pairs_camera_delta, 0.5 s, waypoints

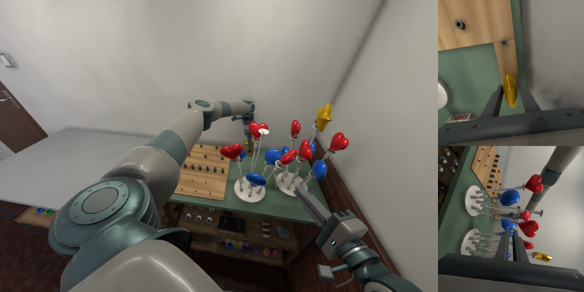R 263 148 475, -21 -51 84, -2 -85 -52, 9. L 205 -6 950, 20 79 57, 17 -61 78, 43. Base. Head 46 38. Camera 651, 0 -79 -62

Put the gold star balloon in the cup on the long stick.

R: position x=+0 y=+0 z=+0 grip=+1 | L: position x=+0 y=+1 z=+0 rotation rx=+0.2 ry=+0.1 rz=-0.1 | base forward=+0 left=+0 turn_left=+0.0 | head pan=-0.1 tilt=+0.0
